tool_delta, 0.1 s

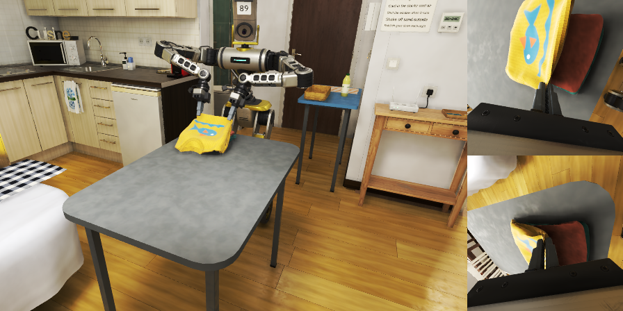R -172 422 1466, -11 88 -46, 37 47 80, 5. L -11 423 1399, -35 87 -35, 30 46 83, 3. Base. Camera 545, 1 41 91, 100 -2 0

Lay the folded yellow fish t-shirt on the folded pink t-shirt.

R501516505500500500495 L499516505500500500497 B500500500
